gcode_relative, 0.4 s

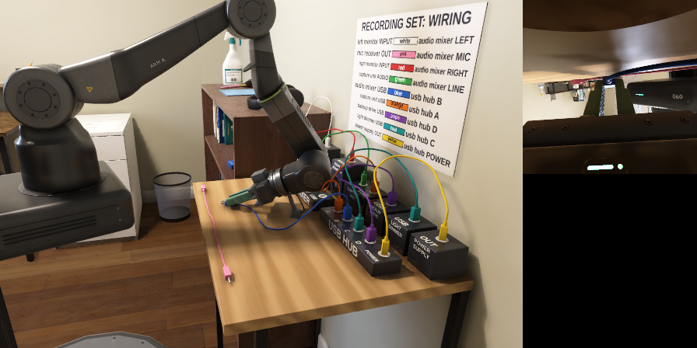R 424 -86 781, -60 68 -43, -75 -66 1, 15. Base. Camera 19 -835 1153, 52 79 -34, 84 -55 0

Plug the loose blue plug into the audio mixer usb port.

G91 G1 X5.2 Y-1.2 Z42.1 A-17.0 B-2.0 C-3.6 S0.0
